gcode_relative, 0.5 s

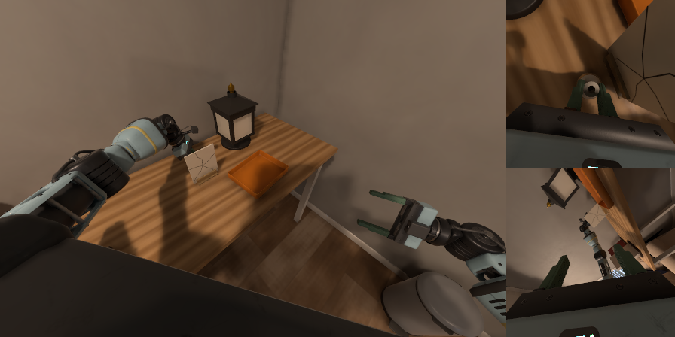R 462 -231 166, 23 97 -6, -50 7 -86, 83. L 634 402 49, 14 -37 -92, -94 -34 -1, 25. Base. Camera 145 19 576, 68 17 -71, 24 -97 0

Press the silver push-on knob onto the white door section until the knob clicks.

T2 G91 G1 X-0.4 Y-0.1 Z63.0 A0.0 B0.0 C0.0 S0.2
